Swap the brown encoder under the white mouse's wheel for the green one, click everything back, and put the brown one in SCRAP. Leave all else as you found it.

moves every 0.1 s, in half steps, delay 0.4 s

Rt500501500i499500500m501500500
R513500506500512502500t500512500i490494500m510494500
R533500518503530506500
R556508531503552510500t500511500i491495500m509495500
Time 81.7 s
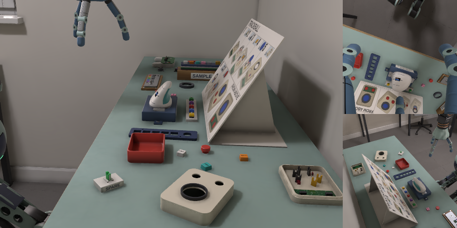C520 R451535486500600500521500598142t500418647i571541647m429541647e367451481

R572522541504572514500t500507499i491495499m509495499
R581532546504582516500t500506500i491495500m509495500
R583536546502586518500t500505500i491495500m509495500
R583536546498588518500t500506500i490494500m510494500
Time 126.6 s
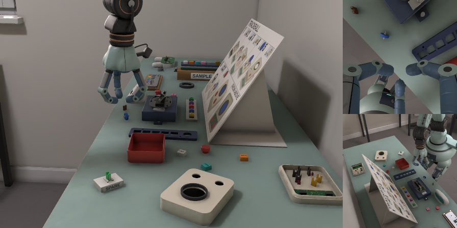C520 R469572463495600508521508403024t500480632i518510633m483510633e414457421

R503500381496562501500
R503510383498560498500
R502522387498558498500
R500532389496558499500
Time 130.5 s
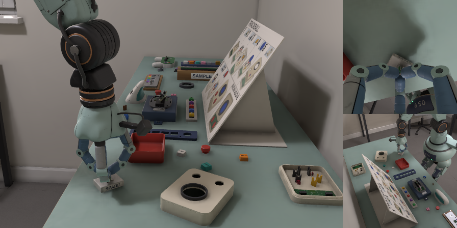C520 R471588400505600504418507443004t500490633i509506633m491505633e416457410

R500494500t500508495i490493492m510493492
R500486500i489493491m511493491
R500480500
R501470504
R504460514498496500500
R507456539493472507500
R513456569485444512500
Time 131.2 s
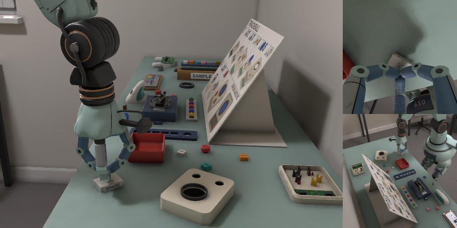C520 R471586400505600504418507443004t500490633i509506633m491505633e413456410

R518466594477426513500
R520478610474418513500
R517488615473418510500
R514496611474420505500
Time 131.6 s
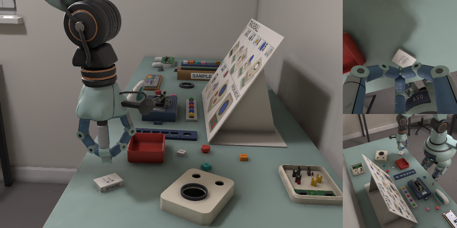C520 R472577406502600501427502432004t500490633i509506633m491505633e408454412

R513500613474418501500
R512502611473420497500
R510504610473422493500
R510504608475422491500
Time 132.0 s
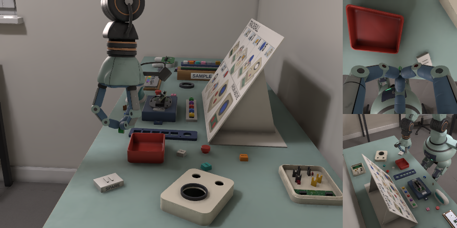C520 R476572428500598480479480404004t500490633i509506633m491505633e414457418

R510504608476422487500
R509504604478424483500
R509504602481424480500
R511504597483426478500
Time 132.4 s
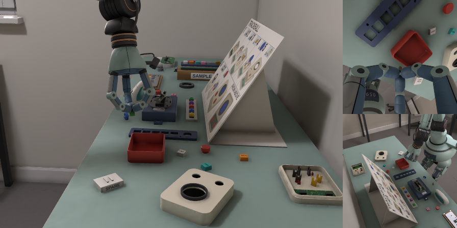C520 R479573452520591465535460416004t500490633i509506633m491505633e418460430

R512504591485430476500
R511506585489434477500
R515510571493444479500
R519514550496460482500
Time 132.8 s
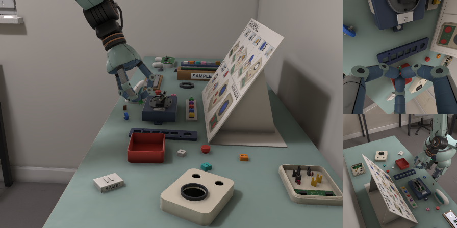C520 R482573475551581470567441455004t500490633i509505633m491505633e418464440

R522516529499478490500
R524516513
R520514501
R514512498
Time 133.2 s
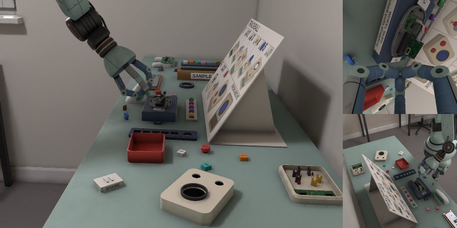C520 R485574493572569492569428492004t500490633i509505633m491505633e418466446

R508506499
Rt500509494m511492491
hold
hold
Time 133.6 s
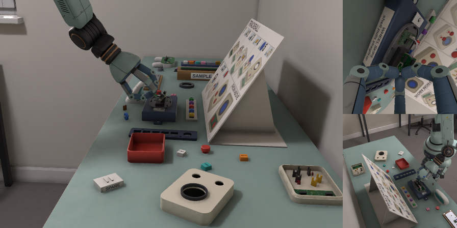C520 R490577496574567496567426496004t500490633i509505633m491505633e421469448

R502500500t500510493i488492490m513492489
R504502499m513491489
R506504499
R506504499
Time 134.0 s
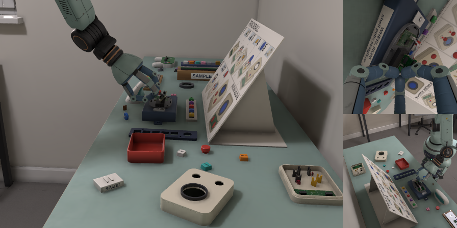C520 R490578496574567496567426496004t500490633i509505633m491505633e421469448

R504504499
R504504499
R504504499
R506504499
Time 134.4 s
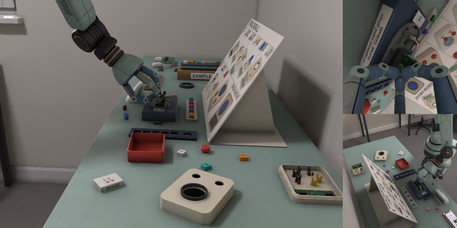C520 R491578496574567496567426496004t500490633i509505633m491505633e422469448

hold
hold
R508508499t500513490i484490486m516489485
R512510500t500514490i483489485m517489484
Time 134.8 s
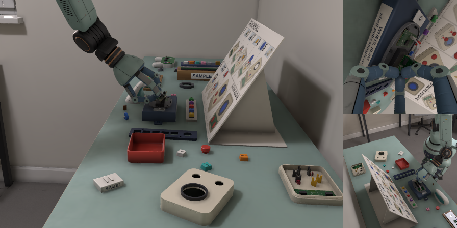C520 R492579496574567496567426496004t500490633i509505633m491505633e422470448

R512510500
Rm518490484
hold
hold
R506504499t500507495i490494493m510494493
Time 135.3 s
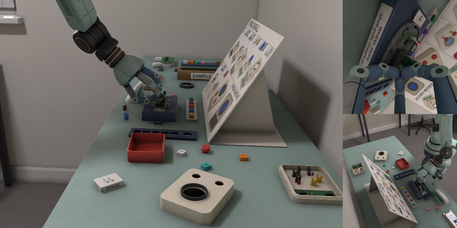C520 R492579496574567496567426496004t500490633i509505633m491505633e422470449

R500502500t500499500i499500500m501500500
R500500498t500498500i502501500m498501500
Rt500495500i504502500m496502500
Rt500494500i505504500m494503500
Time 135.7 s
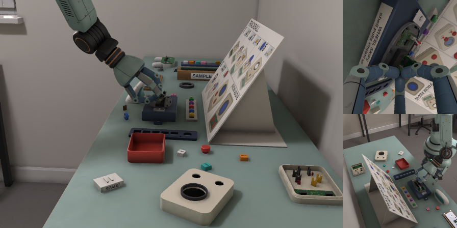C520 R492579496574567496567426496004t500490633i509505633m491505633e422470449

R498498500i505504500m496503500
R486488502
R472478502i501500500m499501500
R468470500i499499500
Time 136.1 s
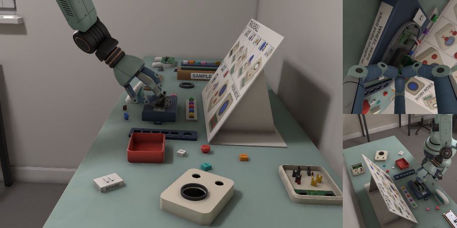C520 R492579495574567496567426496011t500486633i512506632m488507633e422470448

R471470498i499499500
R484482498
hold
R500500500
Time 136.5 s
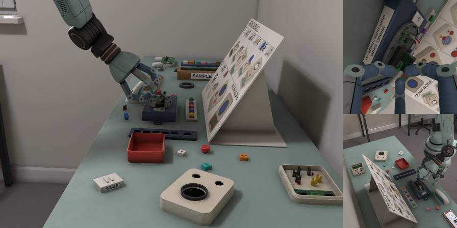C520 R487575496574567496567426496017t500484633i515508632m486508633e419467446

hold
hold
Rt500493506i506504507m494503506
Rt500473515i524514516m476514515
Rt500449516i543525516m457525516
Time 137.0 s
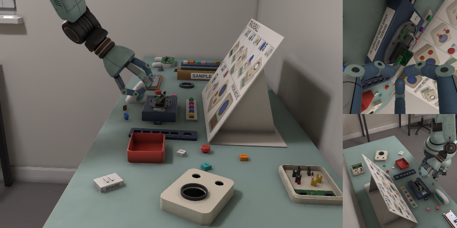C520 R485572495574567496567426496017t500484633i514508632m486508633e417465445

Rt500448509i545526509m455526509
Rt500459499i537521499m463521499
Rt500479496i521512496m479512496
hold
hold
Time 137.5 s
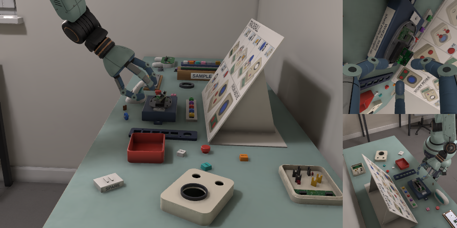C520 R485572495574567496567426496084t500449650i542525650m457525650e417465445

hold
hold
R490498497467484512500t500506500i495497500m505497500
R477496495437468526500t500513500i489494500m510494500
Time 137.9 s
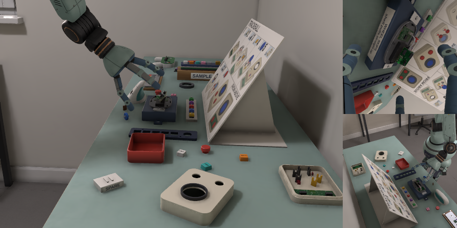C520 R485572495574567496567426496142t500419647i570541647m429541647e417465445

R473496493428460537500t500512500m510494500
R473496493431456543500t500510500i490495500m509495500
R473496493440452548500t500506500i490494500m509495500
R475498493448448553500t500505500i490494500m510494500
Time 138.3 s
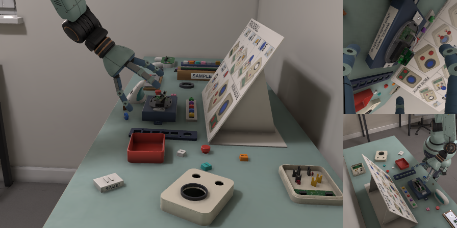C520 R483572495570570491571431513141t500421647i568539647m432540647e417465445

R477498491457442556500t500505500i490494500m509494500
R476500489465438559500t500506500i490494500m509494500
R476504489475434560500t500507500i490494500m510494500
R479508491483432559500t500508500i490494500m510495500
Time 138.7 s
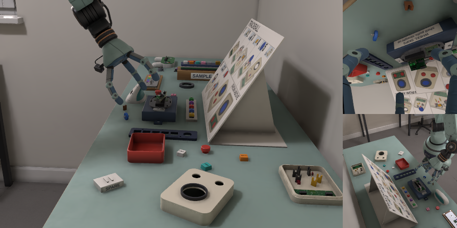C520 R477571493551582475573474563113t500434647i555532647m444533647e417466447

R485514490493430555500t500508500i490494500m510495500
R491520491501426554500t500509500i490494500m510494500
R499524492511424551500t500509500i489494500m510494500
R503528494516426546500t500509500i490494500m511494500
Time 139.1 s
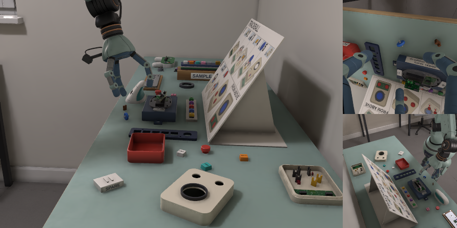C520 R471572490526593472537517591091t500441647i543525647m455526647e420467445

R503530496516446530500t500512500i495497500m505497500
R502532498512468517500t500512500i496498500m505497500
R500520498505484507500t500512500m503498500
Rt500502499i495497498m506497498
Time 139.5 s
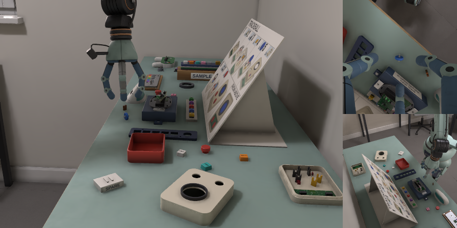C520 R468577489500598482475517595066t500452647i532518647m466519647e425468442

R500502500t500504498i491495497m510494497
Rt500503499i497498499m503498499
R500500500t500508499i495497499m505497499
Rt500510498i492495497m508496497
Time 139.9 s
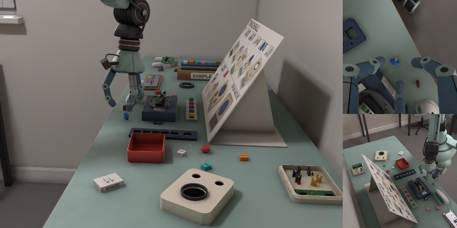C520 R469582489491599488454507588049t500466647i527516647m472516647e428470443

Rt500495501i497498501m503498501
Ri497498501m503498501
Ri497498501m503498501
Ri497498501m503498501
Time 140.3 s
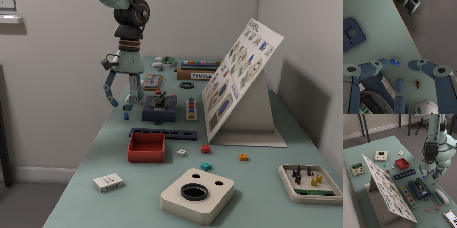C520 R469582489492599488454507588036t500471645i521512645m479512645e428470443

Rm503498500
Ri499500501m501499501
Ri500500501m500500501
hold
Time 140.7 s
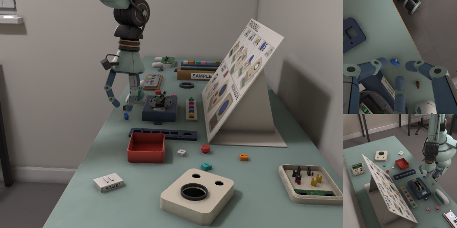C520 R469582489492599488454507588032t500465646i516509645m484509645e428470443

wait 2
R500514498500498500500
R499528496500494500500
R501530496
R502524498
R500518500
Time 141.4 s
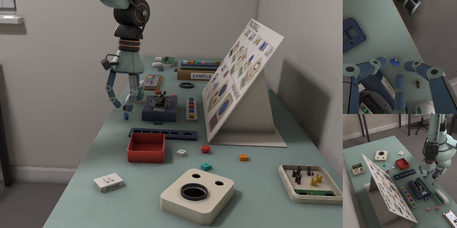C520 R469582489492599488454507588031t500464646i515509647m485509647e428470443

R498514500500498500500
hold
hold
R500504500t500505500i495497500m504498500
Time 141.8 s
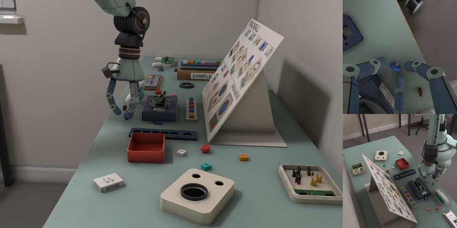C520 R469588488492599488452507587031t500464646i515509647m485509647e430472445

hold
Rt500505500i495497500
Rt500505500i495497500m503498501
Rt500505500i495497500m503499501
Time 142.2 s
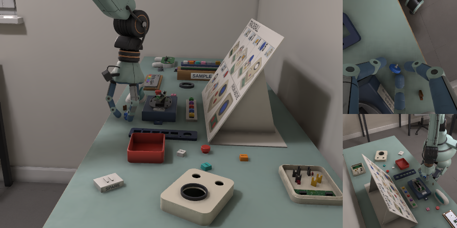C520 R469589488492599488451507587029t500465647i514508647m486508646e430473445

Rt500505500i495497500m503499501
Rt500505500i495497499m504498500
Rt500502500i496498498m502499499
Rt500505498i492495495m506497496
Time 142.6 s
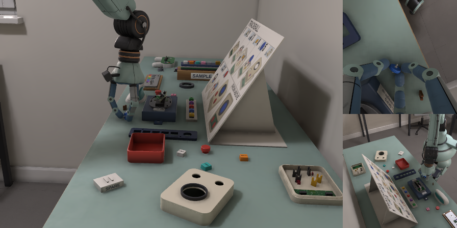C520 R469590488492599488451507587016t500472647i509505647m490505646e430473445

Rt500508496i488493492m510494493
Rt500509496
hold
hold
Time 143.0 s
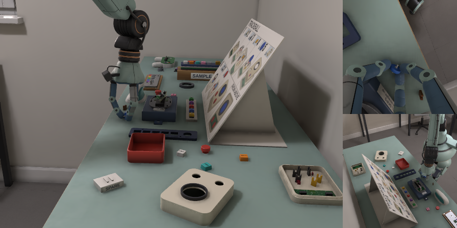C520 R469590488492599488451507587013t500473647i507504647m492505646e430473445

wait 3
R500498500
R500492500
R500486500
R500482500
R502472500
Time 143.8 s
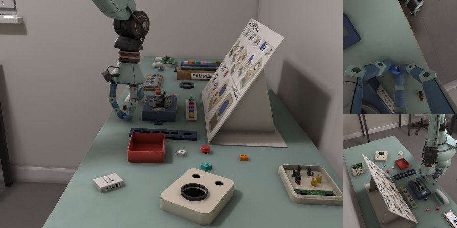C520 R469590488492599488451507587012t500474646i506503647m492504646e430473445

R504462501498496500500
R507464505489474495500
R509474507478450489500
R509482509472432485500
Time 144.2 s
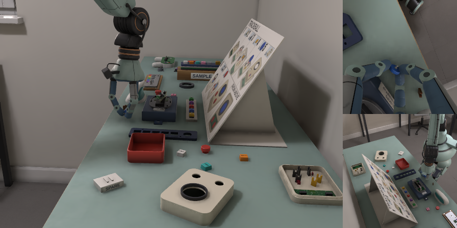C520 R469587488492599488451507587012t500474646i506503647m492504646e429471444

R511486509468426486500
R511488509466424488500
R511490509466426488500
R511492507466426488500i491494494m509493495
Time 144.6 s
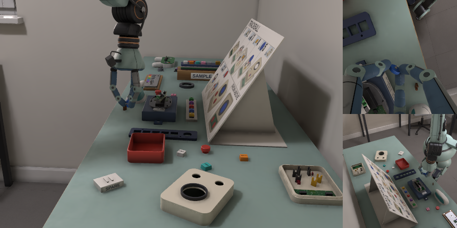C520 R471579489502597476431518570012t500474646i506503647m492504646e426471447

R511492507466426488500
R511492507464426490500
R511492505464426490500
R513494504464426488500
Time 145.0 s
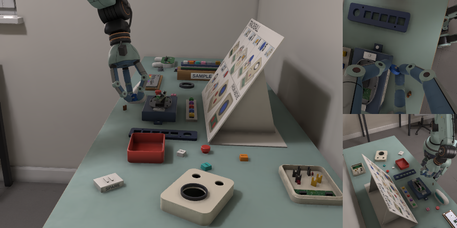C520 R474577490529588462408537516012t500474646i506503647m492504646e422472452

R515494504462428489500
R515494504462428489500
R515494504462428487500
R516496502462428485500
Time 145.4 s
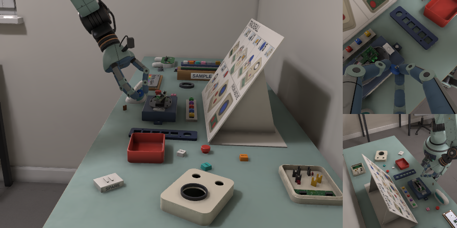C520 R477575491556574464420539455012t500474646i506503647m492504646e418470453

R518498502464432486500
R520500501470444488500
R522502501479458491500
R522506501489478495500
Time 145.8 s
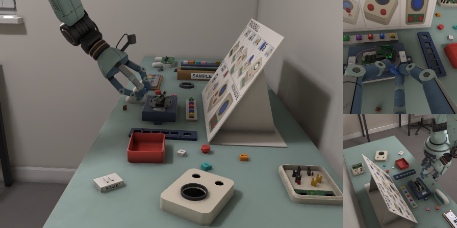C520 R481573493578560482461524411012t500474646i506503647m492504646e417468451

R518510500
hold
hold
R500498500
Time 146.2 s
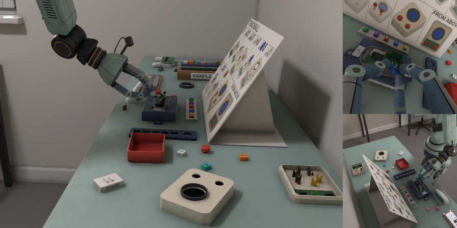C520 R486573494585552502499506400012t500474646i506503647m492504646e418468448

hold
R502500500m509492494
R506502499
R508504499
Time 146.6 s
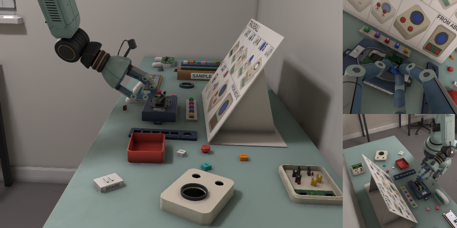C520 R488574494586552503499506400012t500474646i506503647m492504646e419468448

R510506501
R510506501
R508506499
R508508499i492495495
R508508499
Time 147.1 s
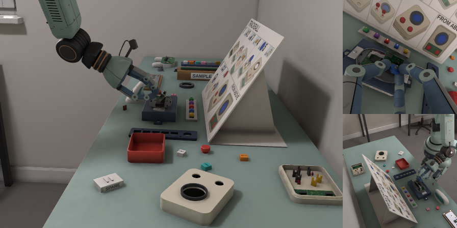C520 R489575494586552503499506400012t500473646i506503646m492504646e420469449

R506506499
R506504499
R506504501
R500500500
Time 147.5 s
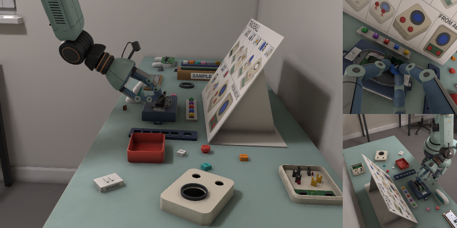C520 R491576493586552503499506400012t500473646i506503646m492504646e421470450

R500498500
hold
hold
hold
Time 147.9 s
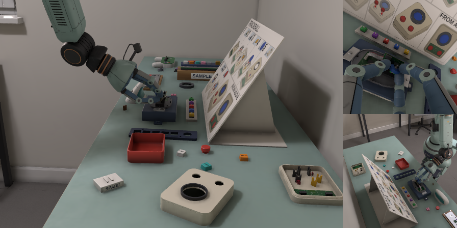C520 R491577493586552503499506400012t500473646i506503647m492503646e422470450

hold
R500500502t500496500i503501500m497501500
Rt500497499
Rt500497499i503501500
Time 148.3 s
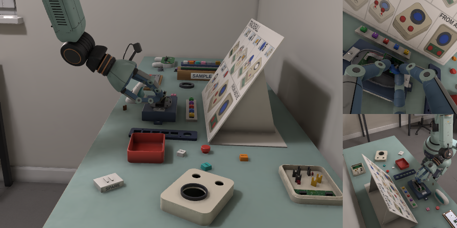C520 R491577493586552503499506400012t500473646i506503647m492504646e422470450

Rt500496499i502502500m497501500
Rt500494500i502502500m497502500
Rt500494501i502502500
Ri503501500m498502500
